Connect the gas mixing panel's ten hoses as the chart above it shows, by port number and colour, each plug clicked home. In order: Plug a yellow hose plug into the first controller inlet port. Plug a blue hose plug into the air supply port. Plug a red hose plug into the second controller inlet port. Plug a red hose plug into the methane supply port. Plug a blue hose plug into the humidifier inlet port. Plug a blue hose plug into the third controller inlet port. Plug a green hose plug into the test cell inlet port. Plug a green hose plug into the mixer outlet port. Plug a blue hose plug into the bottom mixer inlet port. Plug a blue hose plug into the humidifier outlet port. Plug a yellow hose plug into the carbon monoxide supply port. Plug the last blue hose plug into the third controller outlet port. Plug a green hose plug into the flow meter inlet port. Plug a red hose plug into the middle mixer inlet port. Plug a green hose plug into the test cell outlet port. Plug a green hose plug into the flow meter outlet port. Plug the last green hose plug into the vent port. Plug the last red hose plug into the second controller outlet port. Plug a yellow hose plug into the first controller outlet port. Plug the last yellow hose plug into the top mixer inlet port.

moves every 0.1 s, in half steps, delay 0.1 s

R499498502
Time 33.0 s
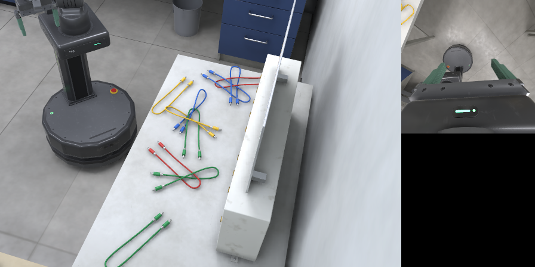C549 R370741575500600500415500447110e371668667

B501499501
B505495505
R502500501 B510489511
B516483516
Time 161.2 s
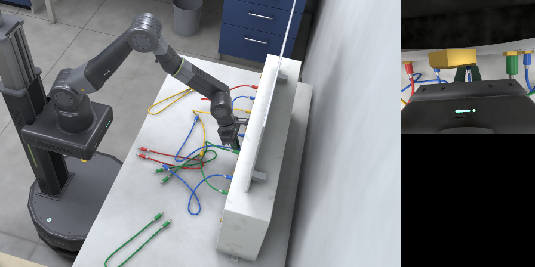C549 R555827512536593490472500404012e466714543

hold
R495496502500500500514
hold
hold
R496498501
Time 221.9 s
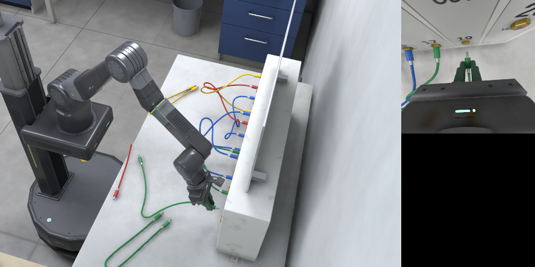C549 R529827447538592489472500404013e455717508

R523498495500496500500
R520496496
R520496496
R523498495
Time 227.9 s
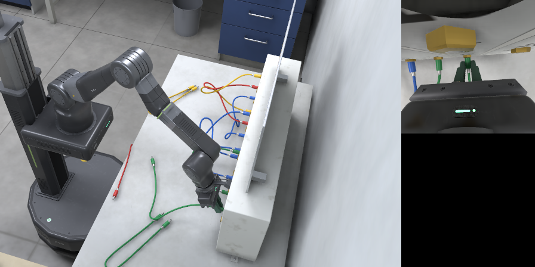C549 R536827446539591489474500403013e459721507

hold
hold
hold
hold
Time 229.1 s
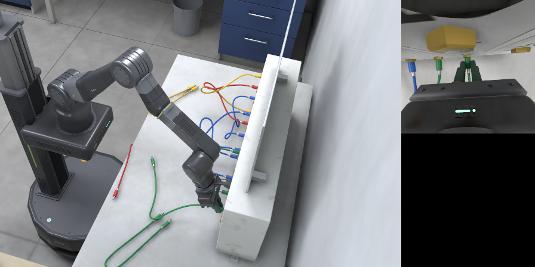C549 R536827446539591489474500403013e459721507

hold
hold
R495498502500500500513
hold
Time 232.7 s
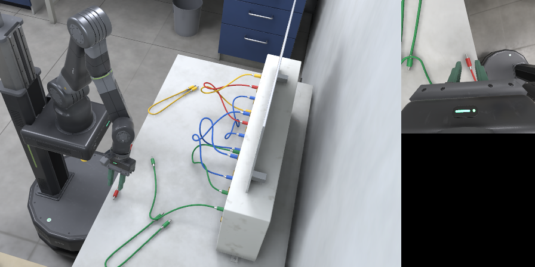C549 R441831468484593466410500543032e428695520

hold
hold
hold
hold
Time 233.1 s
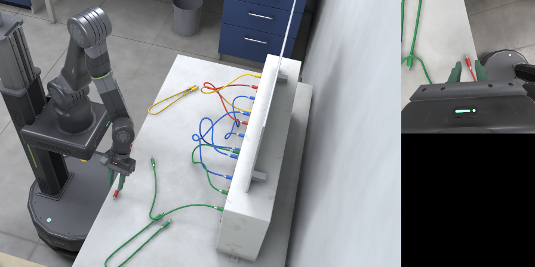C549 R441831468484593466410500543032e428695520

R497514501504494499497
R497530501510488497500
R497540501508488496500
R497540501505490498500
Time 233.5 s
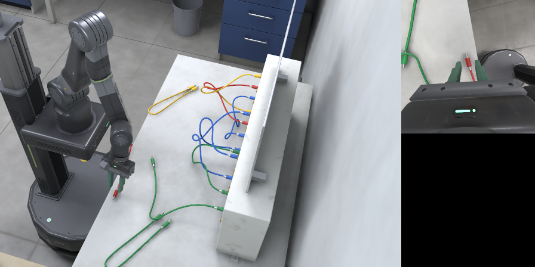C549 R441835468487594469407500538032e429696518

R497532501
R499524502
R499514502
hold
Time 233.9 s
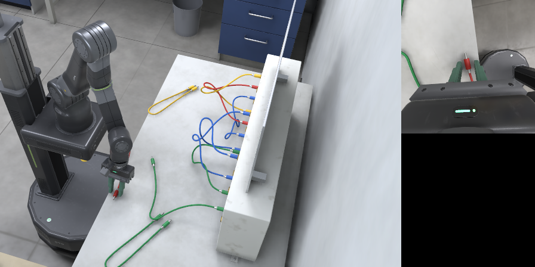C549 R441842468489595470406500535029e433701511

R499498502
R499498502500500500471
hold
hold
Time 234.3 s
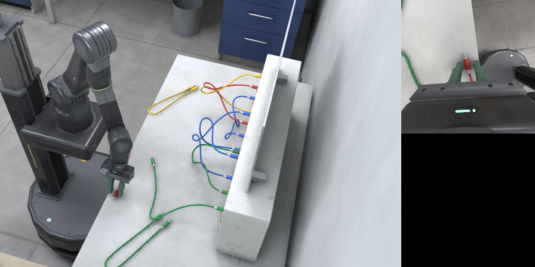C549 R441843468489595470406500535019e433701510

hold
hold
hold
hold
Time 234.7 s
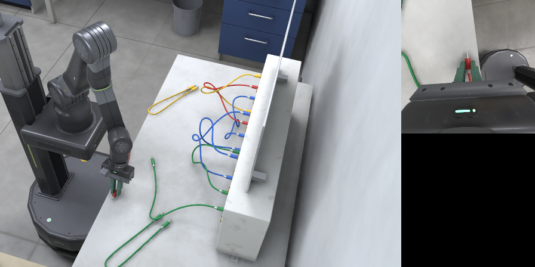C549 R441842468489595470406500535012e433701510

hold
hold
R502482501500498500500
R504460501500494500500
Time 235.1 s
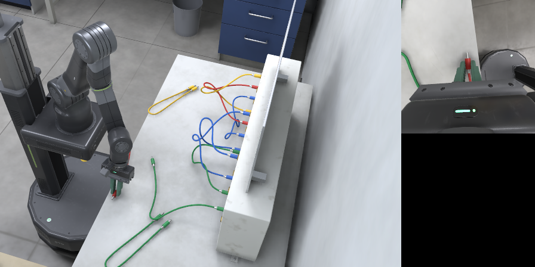C549 R441841468489595470406500534012e432700512

R511436504500480500500
R522416503500466500500
R531398502498456499500
R537386504499448502500
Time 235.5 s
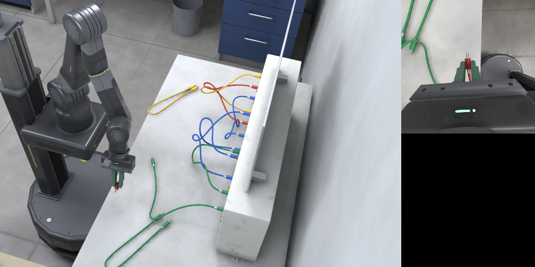C549 R445826468495595469401500516012e425693522

R539382505499446502500
R539382505500446500500
R539382505500444500500
R539380503500444500500
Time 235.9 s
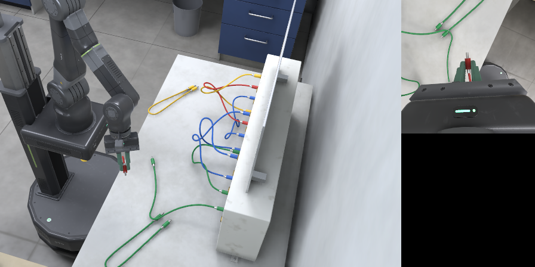C549 R454797469510594469405500470012e403684542

R539382505499444502500
R540382507499446502500
R545384518500446500500
R547390529500448500500
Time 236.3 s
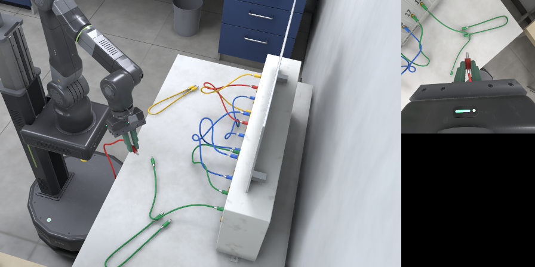C549 R464771471522594475425500433012e393683550

R552400546500454500500
R559412561500460500500
R562430579500468500500
R563450592500476500500
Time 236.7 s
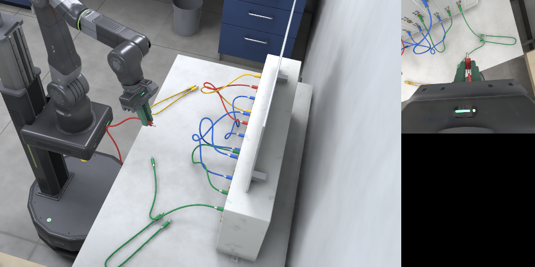C549 R475753482528594482447499415012e390683552

R562470602502484501500
R561486606502492501500
R560496608
R558500609501500498500
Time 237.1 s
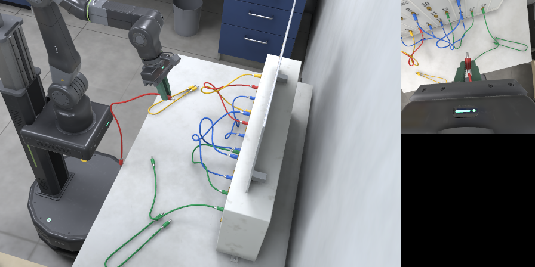C549 R488746504529595485456499410012e388683553

R558502609
R557504611
R559504611
R559502609
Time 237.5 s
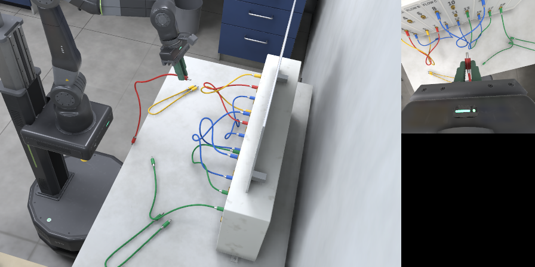C549 R501746528529594485456499410012e392683552

R560504608
R563508606503498499500
R571516601503494499500
R579528584500490500500
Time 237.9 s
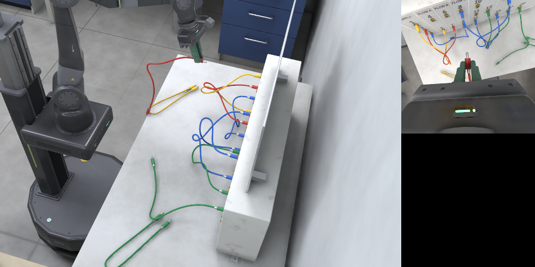C549 R517748555530594486459500409012e408685557

R584550540500484500500
R582568490501480498500
R560568438501484498500
R533562404501490498500
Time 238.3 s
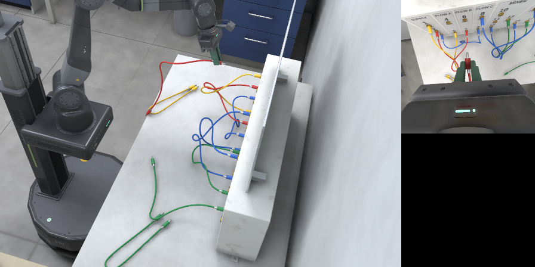C549 R533759557531595490470500405012e422688560

R514554386
R504552385
R504558391
R507568401498500499500
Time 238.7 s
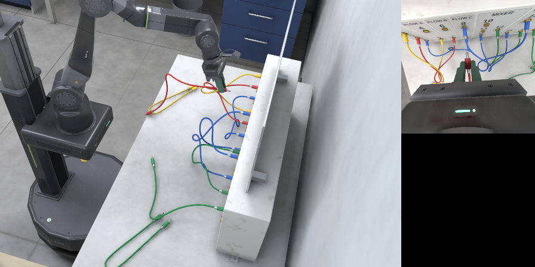C549 R536773531532594491472500404012e430691552

R510582423
R511596444
R511604468
R514604484
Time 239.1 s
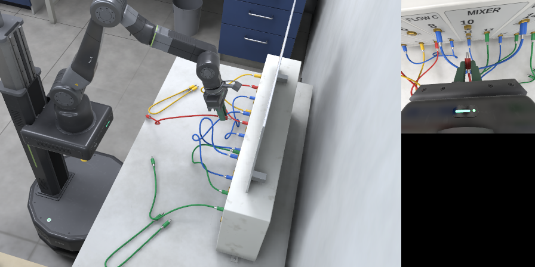C549 R539794517532594491473500404012e441696547

R522594493
R526576492
R530544492
R530514492
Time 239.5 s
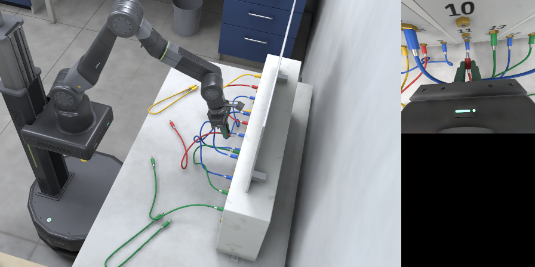C549 R544810516531594491473500404012e451702546

R518500496
hold
hold
hold
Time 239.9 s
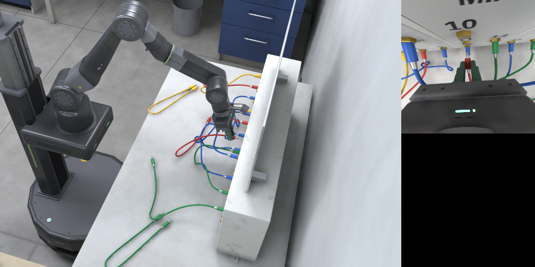C549 R547811515532594491473500404012e455705545

R498498499
hold
hold
R507498498501500503500
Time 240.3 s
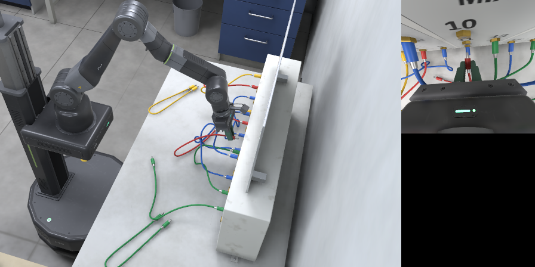C549 R547811515532594491473500404012e455705545

R515498494502500505500
R517500493
R515498494
R514498496
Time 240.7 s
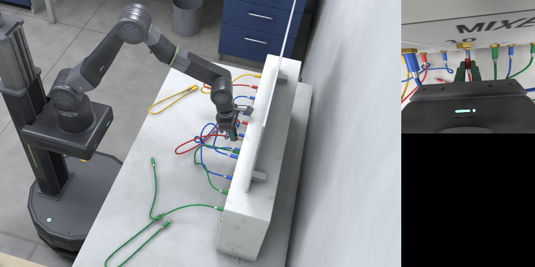C549 R551811514530595492473500404012e458707544

R516498497
R518498496
R522498493
R522498493
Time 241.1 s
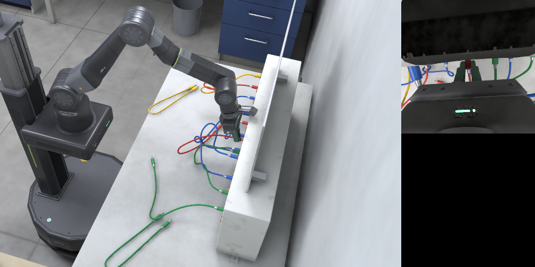C549 R554811513528596492473500404012e461710543

R523498493499500497500
R522500493
hold
hold
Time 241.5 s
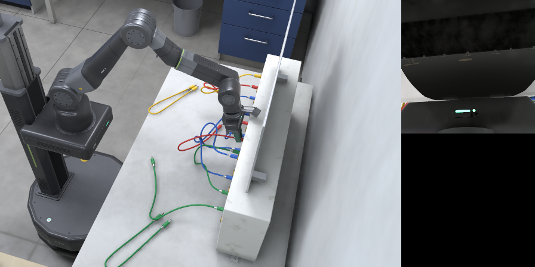C549 R555810512527596492473500404012e462711543

hold
R505500498
R496500501
R493498502
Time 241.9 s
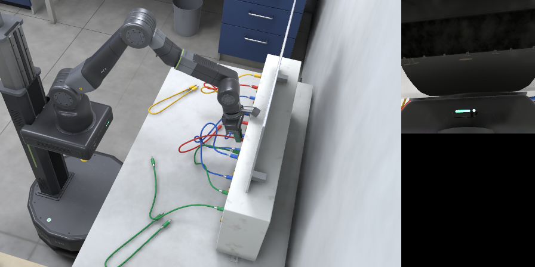C549 R555810512528596492473500404012e462711543

hold
R494498500
hold
hold
